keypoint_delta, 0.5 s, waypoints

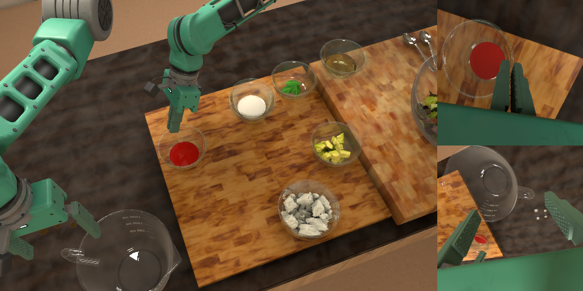R -279 632 188, 13 99 -7, -96 10 -27, 104. L -138 806 501, -26 87 -43, -43 30 86, 5. Camera 862, -3 87 50, 100 3 0

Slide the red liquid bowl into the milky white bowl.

L501454506510498488508501498
